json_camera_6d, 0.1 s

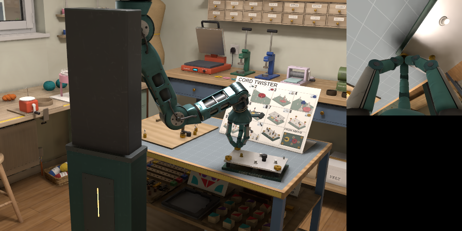R 266 116 1635, -3 96 29, -40 26 -88, 5, tips 0 -11 152, 9 5 152, -9 5 152. Base. Camera 651, 2 -96 -29
{"arm": {"position": [0.266, 0.116, 1.635], "rotation": [0.917, 0.139, -0.374, -0.398, 0.256, -0.881], "gripper": 0.005, "thumb": [0.000, -0.011, 0.152], "index": [0.009, 0.005, 0.152], "middle": [-0.009, 0.005, 0.152]}, "base": [0.000, 0.000, 0.000]}

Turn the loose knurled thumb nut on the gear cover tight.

{"arm": {"position": [0.267, 0.118, 1.637], "rotation": [0.650, 0.231, -0.724, -0.760, 0.173, -0.627], "gripper": 0.006, "thumb": [0.000, -0.011, 0.153], "index": [0.010, 0.006, 0.153], "middle": [-0.009, 0.005, 0.153]}, "base": [0.000, 0.000, 0.000]}
